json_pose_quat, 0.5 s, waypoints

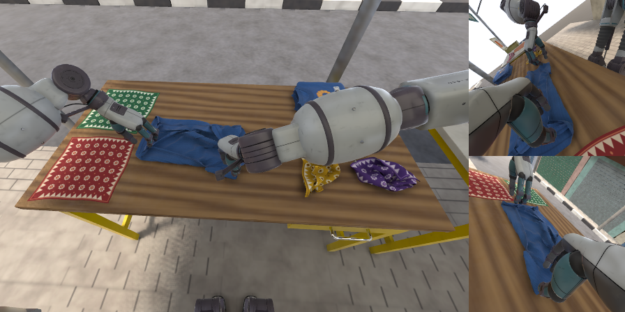R 525 12 861, 0 0 -100, 90 43 0, 34, tips 22 31 153, 30 85 154, 6 85 154. L 627 345 872, 1 0 -100, 9 100 0, 42, tips 21 -27 153, 30 -89 155, 6 -90 155. Base. Head 0 56. Camera 197 0 1406, 56 0 -83, 0 -100 0
{"right": {"position": [0.525, 0.012, 0.861], "rotation": [0.001, -0.534, -0.845, 0.002], "gripper": 0.034, "thumb": [0.022, 0.031, 0.153], "index": [0.030, 0.085, 0.154], "middle": [0.006, 0.085, 0.154]}, "left": {"position": [0.627, 0.345, 0.872], "rotation": [0.007, 0.045, 0.999, -0.002], "gripper": 0.042, "thumb": [0.021, -0.027, 0.153], "index": [0.030, -0.089, 0.155], "middle": [0.006, -0.090, 0.155]}, "base": [0.000, 0.000, 0.000], "head": [-0.001, 0.977]}

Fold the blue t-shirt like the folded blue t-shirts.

{"right": {"position": [0.526, 0.012, 0.854], "index": [0.030, 0.086, 0.154]}, "left": {"position": [0.629, 0.341, 0.864], "rotation": [0.003, 0.190, 0.982, 0.000]}}
